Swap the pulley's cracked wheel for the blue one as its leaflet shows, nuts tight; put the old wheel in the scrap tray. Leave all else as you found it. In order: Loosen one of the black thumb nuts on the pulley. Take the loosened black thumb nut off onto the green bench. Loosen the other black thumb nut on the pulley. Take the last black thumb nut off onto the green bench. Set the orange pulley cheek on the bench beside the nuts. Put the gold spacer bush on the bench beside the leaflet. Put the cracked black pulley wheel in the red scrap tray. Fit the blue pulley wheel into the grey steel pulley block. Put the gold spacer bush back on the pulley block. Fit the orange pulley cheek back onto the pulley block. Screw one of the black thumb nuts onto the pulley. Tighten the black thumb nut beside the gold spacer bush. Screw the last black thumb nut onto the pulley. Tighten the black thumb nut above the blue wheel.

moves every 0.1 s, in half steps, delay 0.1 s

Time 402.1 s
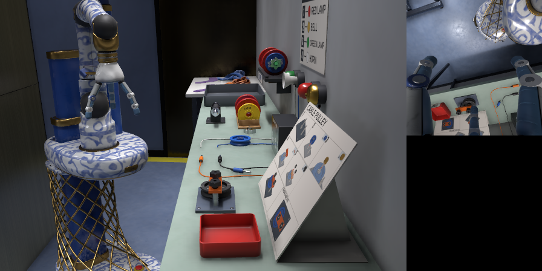C516 R426562547500600499573501568142t500418647i571541647m429541647e393488621

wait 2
R500502500e500490498
Re502480496
Re502472496
Re501468494
Re501464494
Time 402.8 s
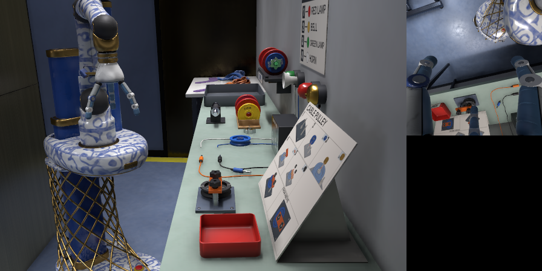C516 R426562547500600500573500568142t500418647i571541647m429541647e393485620

Re503462492
Re503464492
R498498502e501468494
Re502474496
R500498502
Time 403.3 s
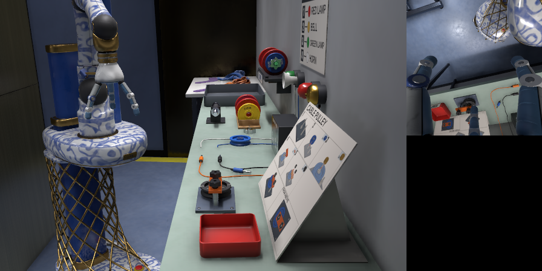C516 R426562547500600500573500568142t500418647i571541647m429541647e394475618

hold
hold
hold
hold
hold
B504496504
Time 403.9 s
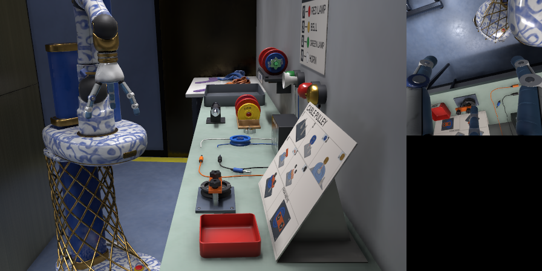C516 R426562547500600499573501568142t500418647i571541647m429541647e394474618

B512490510
B521483516
B529477522
B535472528
R500500498 B541468533
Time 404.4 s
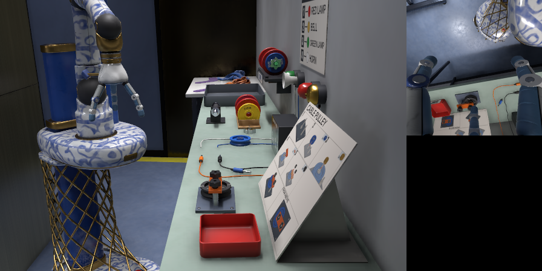C516 R432562537500600499570501572142t500418647i571541647m429541647e396474608

B545464536
B548462538
B547463537
B546464536
B543466534
